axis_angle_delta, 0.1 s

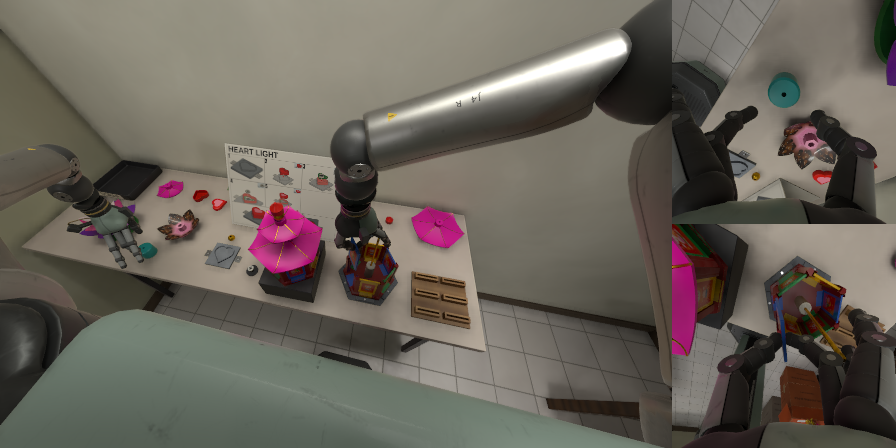R 428 36 1001, 4 -7 -100, 51 -86 8, 0, tips 0 -9 144, 23 78 145, 0 6 146, -23 78 144. L 371 753 865, -2 -2 -100, 79 61 -3, 62, tips 0 41 145, 23 -103 129, 0 -39 147, -23 -103 129. Base. Head 13 53. Camera 126 20 1498, 58 13 -81, 22 -98 0

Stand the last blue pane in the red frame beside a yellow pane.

right position: -0.3 -0.1 -0.2; rotation: -0.51 -0.61 0.61 0.4; thumb: 0.0 1.4 -0.7; index: 0.0 0.1 0.0; middle: 0.0 -2.2 -1.2; ring: 0.0 0.0 0.0
left position: 0.0 0.0 0.0; thumb: 0.0 0.0 0.0; index: 0.0 0.1 0.0; middle: 0.0 0.0 0.0; ring: 0.0 0.1 0.0
base: 0.0 0.0 0.0
